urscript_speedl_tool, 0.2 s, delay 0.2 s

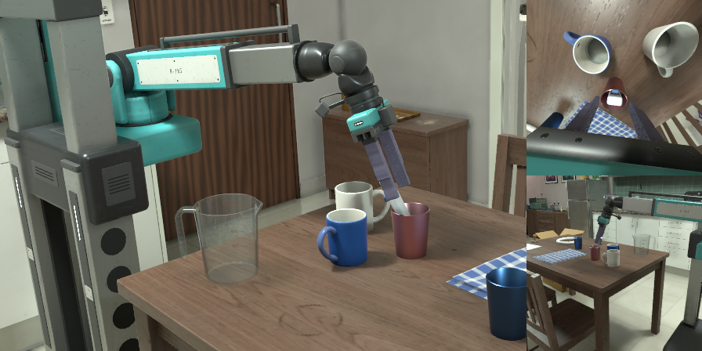R 226 470 1368, 30 94 -15, 44 0 90, 69. Camera 610, -2 30 95, 100 8 0

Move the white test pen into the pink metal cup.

speedl(in_tool([-0.008, 0.000, -0.099, 0.00, 0.02, 0.00]), a=5)
rq_move(37)
